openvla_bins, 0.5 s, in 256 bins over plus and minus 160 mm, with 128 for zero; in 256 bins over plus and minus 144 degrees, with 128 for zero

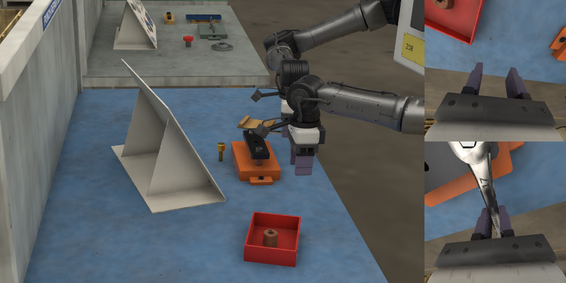R 218 -29 1876, -2 91 40, 11 -40 91, 17. L 205 54 1534, -2 92 40, -8 -40 91, 46. Base. Camera 787, 2 -92 -39

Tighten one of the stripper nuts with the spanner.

122 136 109 128 140 133 4 128 128 128 128 128 128 126 128 128 128
